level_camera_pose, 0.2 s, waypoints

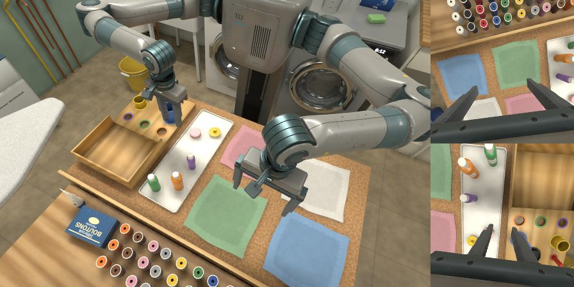R -144 645 546, 0 100 1, -85 -1 53, 48. L 128 581 230, 0 100 0, -85 0 53, 128. Base. Camera 1585, 1 82 57, 100 -2 0
R464661386500600501415499553048 L532645308500600500415500553128 B500500500

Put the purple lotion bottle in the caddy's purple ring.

R473662371500600500415500553048
